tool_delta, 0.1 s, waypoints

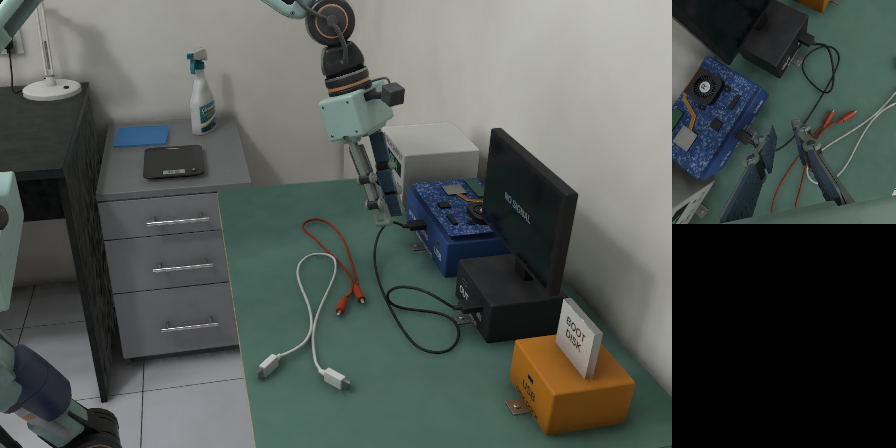R 80 480 946, 31 93 -19, -52 0 -85, 27. Base. Camera 587, 0 47 88, 100 -1 0

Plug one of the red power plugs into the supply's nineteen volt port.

R501521499490500524500 B500500500
